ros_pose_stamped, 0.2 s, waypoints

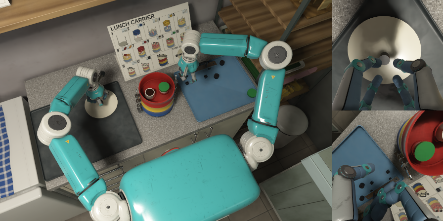R 450 -195 228, 1 1 -100, 99 13 1, 58, tips 0 -37 123, -17 0 77, 0 35 123, 10 0 102. L 575 205 68, 1 -1 -100, 4 -100 1, 31, tips 0 22 123, 23 0 123, 0 -23 123, -22 0 123. Base. Camera -93 126 1156, 40 -17 -90, -38 -93 0
right_pose: {position: {x: 0.4497, y: -0.1949, z: 0.2278}, orientation: {x: 0.661, y: 0.750, z: 0.006, w: 0.002}}
right_gripper: {position: 0.0582}
right_thumb: {thumb_x: 0.0000, thumb_y: -0.0371, thumb_z: 0.1229}
right_index: {index_x: -0.0171, index_y: 0.0000, index_z: 0.0770}
right_middle: {middle_x: 0.0000, middle_y: 0.0346, middle_z: 0.1231}
right_ring: {ring_x: 0.0103, ring_y: 0.0000, ring_z: 0.1016}
left_pose: {position: {x: 0.5754, y: 0.2046, z: 0.0681}, orientation: {x: 1.000, y: 0.018, z: 0.003, w: 0.003}}
left_gripper: {position: 0.0312}
left_thumb: {thumb_x: 0.0000, thumb_y: 0.0220, thumb_z: 0.1233}
left_index: {index_x: 0.0226, index_y: 0.0000, index_z: 0.1232}
left_middle: {middle_x: 0.0000, middle_y: -0.0226, middle_z: 0.1235}
left_ring: {ring_x: -0.0221, ring_y: 0.0000, ring_z: 0.1228}
base: {forward: 0.0000, left: 0.0000, turn_left: 0.000}

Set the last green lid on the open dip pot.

right_pose: {position: {x: 0.4401, y: -0.2450, z: 0.2278}, orientation: {x: 0.659, y: 0.752, z: 0.002, w: 0.001}}
right_gripper: {position: 0.0593}
right_thumb: {thumb_x: 0.0000, thumb_y: -0.0385, thumb_z: 0.1224}
right_index: {index_x: -0.0172, index_y: 0.0000, index_z: 0.0781}
right_middle: {middle_x: 0.0000, middle_y: 0.0347, middle_z: 0.1231}
right_ring: {ring_x: 0.0118, ring_y: 0.0000, ring_z: 0.1009}
left_pose: {position: {x: 0.5755, y: 0.2050, z: 0.0669}, orientation: {x: 1.000, y: 0.018, z: 0.003, w: 0.003}}
left_gripper: {position: 0.0319}
left_thumb: {thumb_x: 0.0000, thumb_y: 0.0226, thumb_z: 0.1237}
left_index: {index_x: 0.0233, index_y: 0.0000, index_z: 0.1223}
left_middle: {middle_x: 0.0000, middle_y: -0.0224, middle_z: 0.1226}
left_ring: {ring_x: -0.0222, ring_y: 0.0000, ring_z: 0.1228}
base: {forward: -0.0007, left: 0.0000, turn_left: 0.000}
